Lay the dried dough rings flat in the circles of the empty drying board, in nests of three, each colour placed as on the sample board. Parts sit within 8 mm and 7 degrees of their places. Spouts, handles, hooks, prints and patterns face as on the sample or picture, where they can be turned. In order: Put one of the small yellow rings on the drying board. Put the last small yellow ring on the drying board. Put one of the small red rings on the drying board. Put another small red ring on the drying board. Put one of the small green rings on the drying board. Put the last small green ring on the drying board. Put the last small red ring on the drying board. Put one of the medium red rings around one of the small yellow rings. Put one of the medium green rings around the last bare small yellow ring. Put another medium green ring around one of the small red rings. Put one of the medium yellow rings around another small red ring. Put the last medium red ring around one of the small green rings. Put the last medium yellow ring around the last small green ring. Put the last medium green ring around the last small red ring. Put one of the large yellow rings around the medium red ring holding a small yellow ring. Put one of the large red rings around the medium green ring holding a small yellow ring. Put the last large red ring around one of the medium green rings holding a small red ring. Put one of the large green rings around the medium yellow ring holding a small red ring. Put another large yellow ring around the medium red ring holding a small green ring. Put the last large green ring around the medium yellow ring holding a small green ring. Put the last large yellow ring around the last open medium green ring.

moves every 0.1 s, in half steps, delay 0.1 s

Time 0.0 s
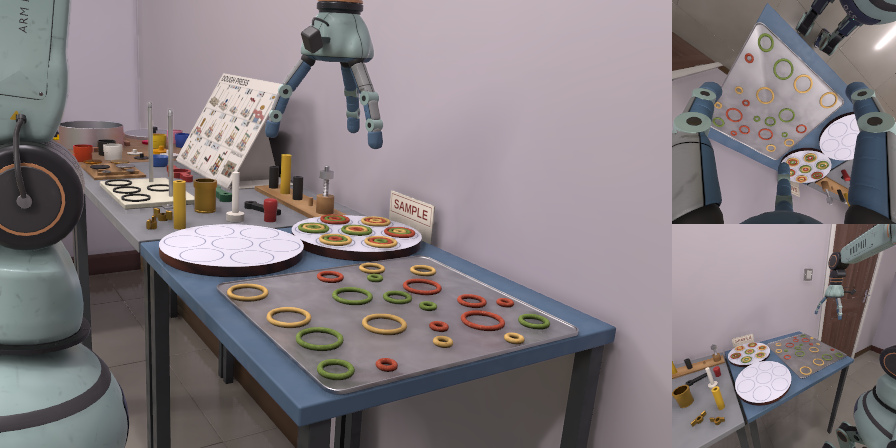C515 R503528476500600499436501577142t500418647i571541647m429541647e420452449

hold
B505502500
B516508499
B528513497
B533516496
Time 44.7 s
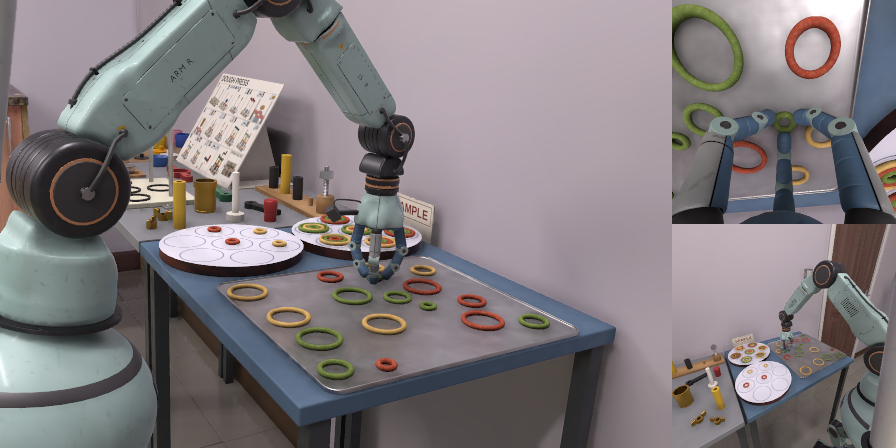C515 R525600539500600500515500599025t500480647i517510647m482510646e474480497

Rt500502499m504498499
R500498500
hold
R500492500
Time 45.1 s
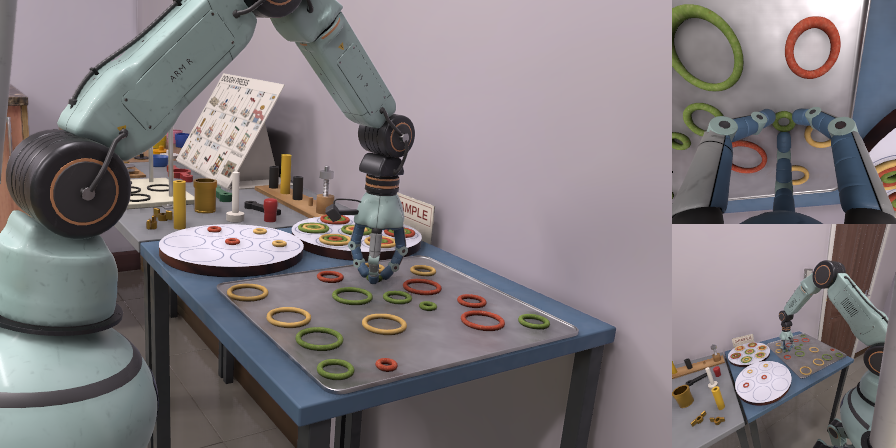C515 R525600539500600500515500599024t500480646i517510646m483510646e473480497

R500482500
R490466502
R472450505
R445452511
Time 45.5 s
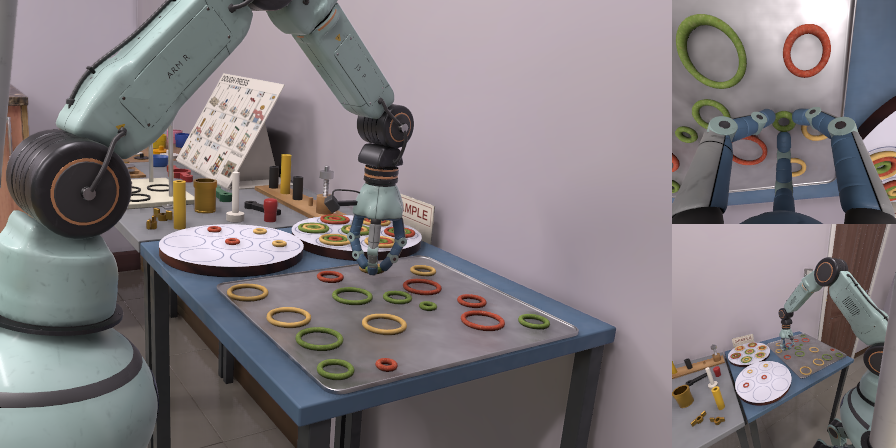C515 R524596539500600500515500599024t500480646i517510646m483510646e472478496

R421464516
R409480519
R404492519
R403498521
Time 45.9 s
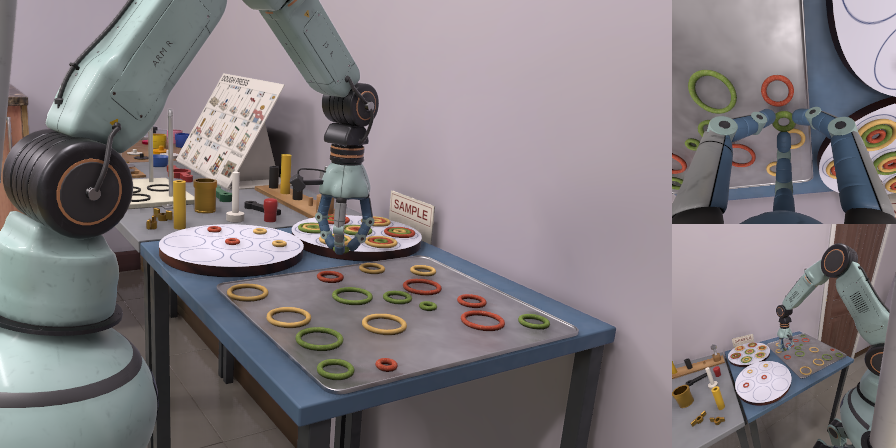C515 R507588543500600500515500599024t500480646i517510646m483510646e462470493

R403500521
R402500520
R404502519
R410504517i496499499
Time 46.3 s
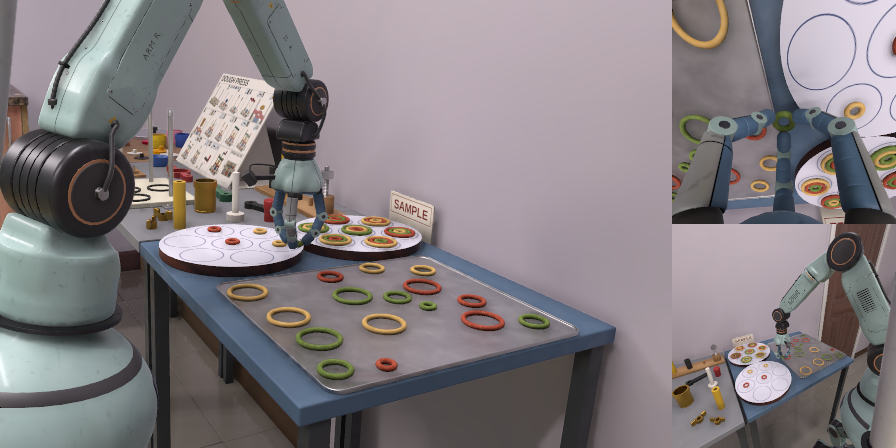C515 R485588548500600500515500599024t500480646i517510646m483510646e452466493

R417508516
R433512514
R458516510m503498498
R481514505
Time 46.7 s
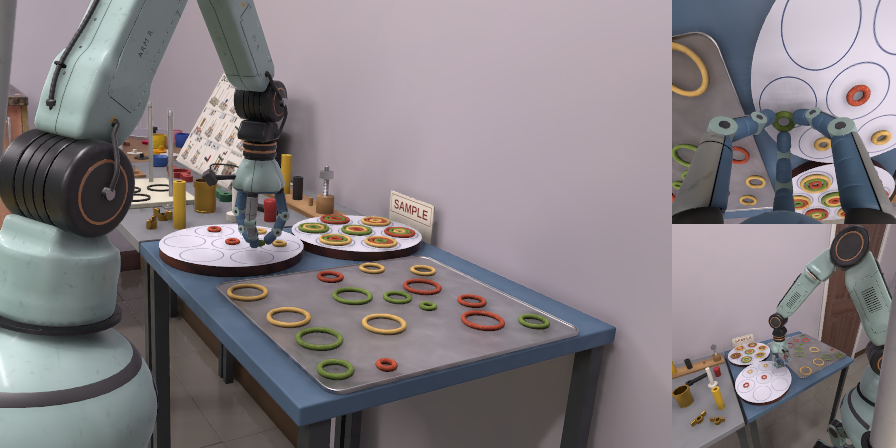C515 R469590551500600500515500599024t500480646i517510647m483510647e447464494

hold
Rm503498499
hold
hold
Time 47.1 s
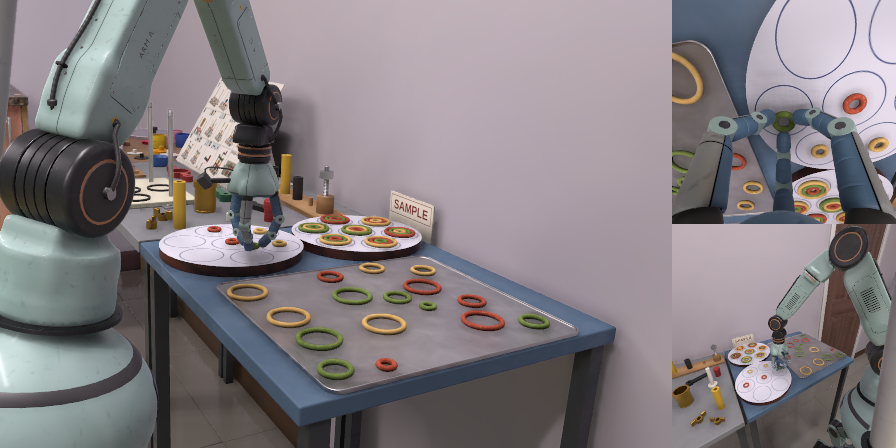C515 R468591551500600500515500599024t500480646i517510647m482510646e446465495

R500512500
R500522500
R500524500
R500518500
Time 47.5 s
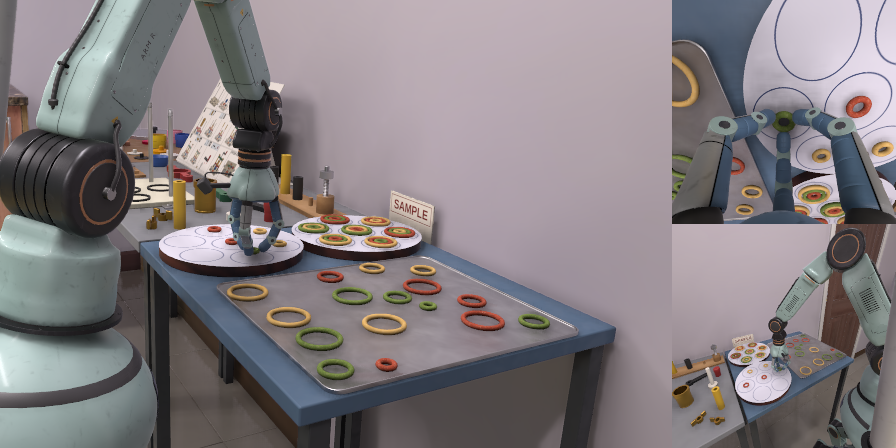C515 R467594551500600500515500599024t500480646i517510647m482510646e447466496

R500510500
hold
Rt500503499
hold
Rt500502499i498498499m503499499
R500500500t500501500i499499500m501500500
Rt500499500i501501500m499500500
Rt500496500i503502500m497501500
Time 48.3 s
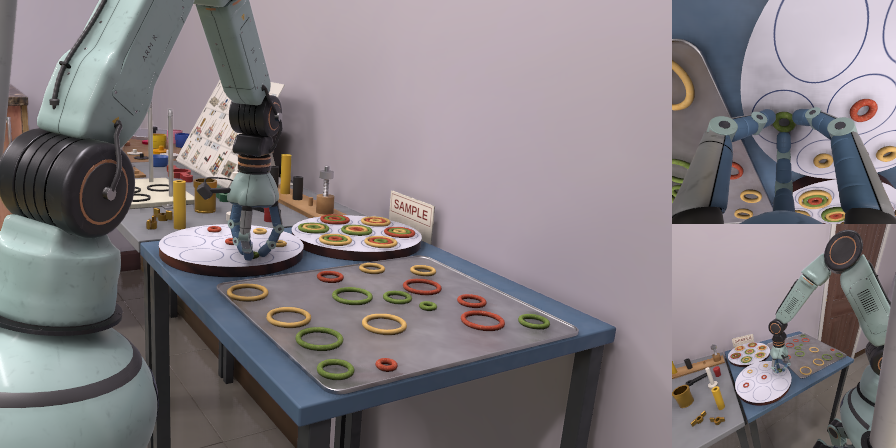C515 R467596551500600500515500599025t500480646i517510647m482510647e448467498

R502498501t500494500i505503500m495502500
R502486501i504502500
R505474498i503502500m498502500
R527468483500494500500i502501500
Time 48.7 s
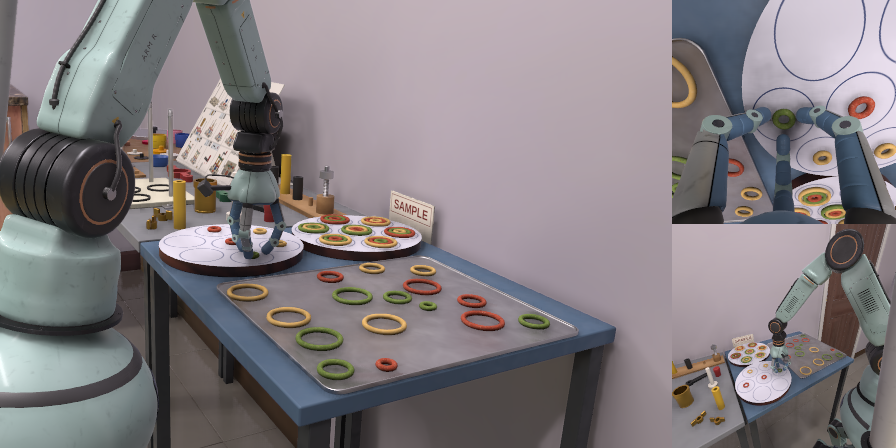C515 R468594551500600500515500599034t500474647i521513647m478512647e447466497

R555468469500488500500i501500500m500501500
R578476458500482500500
R589488452500476500500
R594496450498474499500
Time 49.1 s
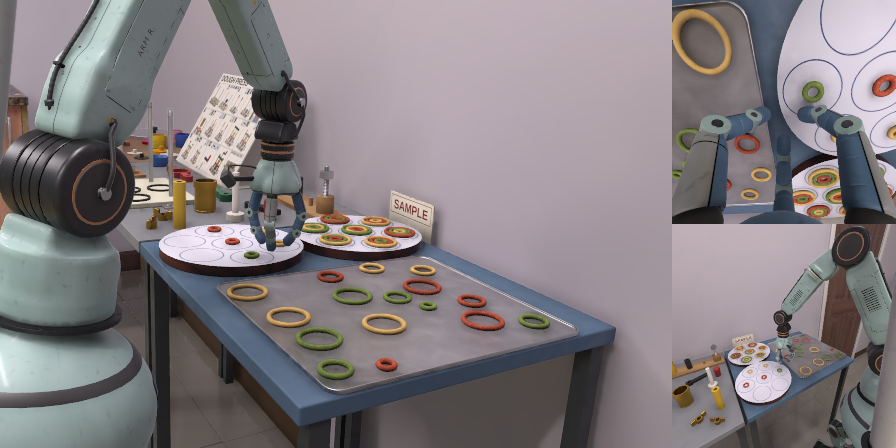C515 R481588544499600500504500600036t500474647i523513647m478513647e449464491

R595500448499474497500
R595500448501474498500
R594500450501474498500
R595500448498474499500
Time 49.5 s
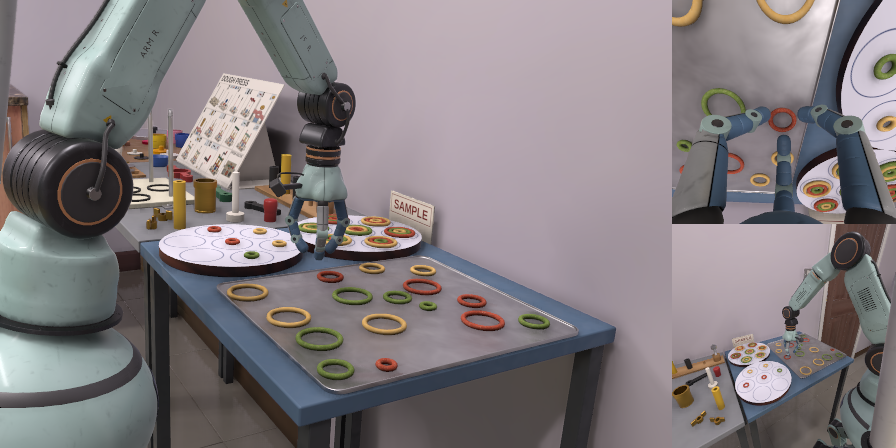C515 R501588533499600501485499599036t500474647i523513647m478513647e455465487

R592500449498476499500
R595500448499474497500
R595502448501474498500
R595504448501474498500
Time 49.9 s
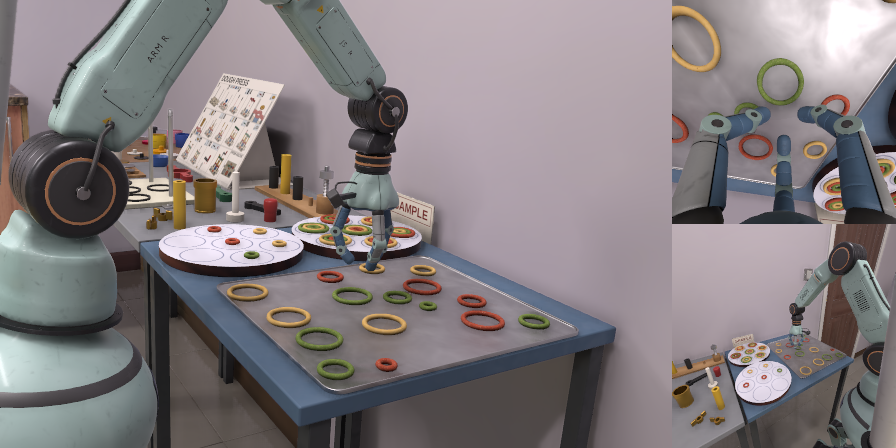C515 R522588521499600500466500594036t500474647i523513647m478513647e464468485

R592508451499474497500
R583518455499474497500
R571530461498474499500
R546534474500480500500
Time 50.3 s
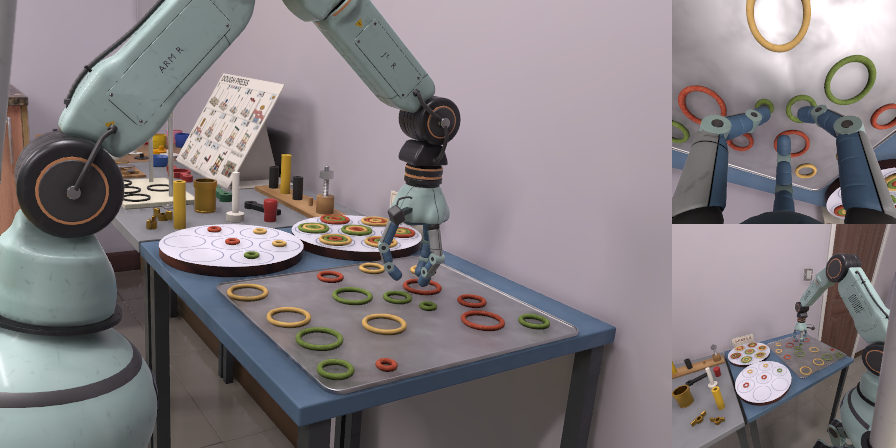C515 R540590511499600500449500586036t500474647i523513647m478513647e475474483

R520530489501486498500
R505516498499492497500
hold
hold
